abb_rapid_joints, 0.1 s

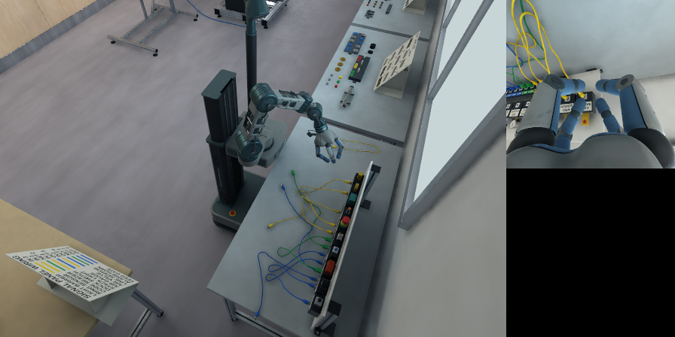R joints 87 -134 9 116 39 32 -6, 463 -19 204, 55 -20 -81, 79 46 41, 33, tips 0 -26 157, 26 0 158, 0 26 157, -26 0 157. Torso joints 576. Base. Camera 497 -1027 1385, -25 54 -81, 91 41 -1
MoveAbsJ [86.9,-133.7,8.9,116.1,39.3,32.5,-5.8], vmax, fine, tool0;
g_MoveTo 32.6;
Set_thumb [0.0,-26.0,157.3];
Set_index [25.5,0.0,157.5];
Set_middle [0.0,25.6,157.5];
Set_ring [-25.5,0.0,157.4];
Set_torso [576.3];
Set_base [0.0,0.0,0.0];

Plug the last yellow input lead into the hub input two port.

MoveAbsJ [78.5,-130.6,12.5,110.2,44.8,42.2,1.6], vmax, fine, tool0;
g_MoveTo 32.3;
Set_index [25.8,0.0,157.6];
Set_middle [0.0,25.7,157.6];
Set_ring [-25.0,0.0,156.9];
Set_torso [577.8];
Set_base [-0.1,0.0,0.0];
